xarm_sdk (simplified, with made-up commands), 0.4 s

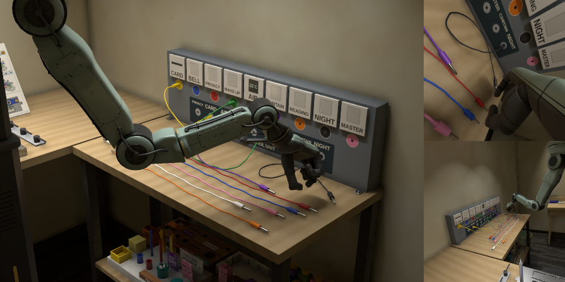R 630 -352 861, -8 -45 -89, 99 7 -12, 12, tips 22 34 129, 23 78 131, 8 52 89, -14 49 80. Camera -502 -1263 1620, 60 70 -39, 76 -66 0
arm.set_servo_cartesian([629.9, -352.1, 860.9, -172.1, 26.0, 97.5])
arm.set_gripper_position(90)
arm.move_thumb(21.7, 34.1, 128.7)
arm.move_index(23.2, 78.3, 130.7)
arm.move_middle(8.1, 52.3, 89.2)
arm.move_ring(-13.5, 48.6, 79.9)

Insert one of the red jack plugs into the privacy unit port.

arm.set_servo_cartesian([629.8, -352.0, 851.0, -172.1, 26.0, 97.9])
arm.move_thumb(22.5, 34.4, 129.3)
arm.move_index(23.6, 78.4, 130.6)
arm.move_middle(8.1, 52.4, 89.3)
arm.move_ring(-13.5, 48.6, 80.0)
